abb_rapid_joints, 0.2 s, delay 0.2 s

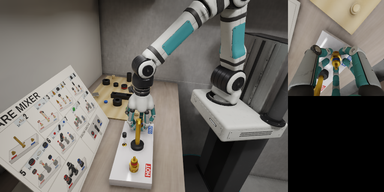R joints -13 12 122 0 46 -132, 478 99 55, 0 0 -100, -82 57 0, 39, tips 0 -28 146, 26 -8 147, 16 22 147, -16 22 146, -27 -9 147. Torso joints 583. Base. Camera 577 654 501, -17 -86 -48, -99 15 7
MoveAbsJ [-13.3,11.6,122.0,-0.2,46.5,-132.1], vmax, fine, tool0;
g_MoveTo 39.5;
Set_thumb [0.0,-27.8,146.4];
Set_index [26.0,-8.4,146.9];
Set_middle [16.2,22.3,146.5];
Set_ring [-16.3,22.5,146.3];
Set_little [-26.7,-8.7,146.7];
Set_torso [583.4];
Set_base [0.0,0.0,0.0];

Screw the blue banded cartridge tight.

MoveAbsJ [-13.4,11.7,122.3,-0.3,45.7,-151.9], vmax, fine, tool0;
g_MoveTo 24.1;
Set_thumb [0.0,-19.1,146.5];
Set_index [16.7,-5.3,147.0];
Set_middle [11.2,15.7,146.6];
Set_ring [-12.0,16.3,146.4];
Set_little [-18.2,-5.4,146.8];
Set_base [0.0,-0.1,0.0];
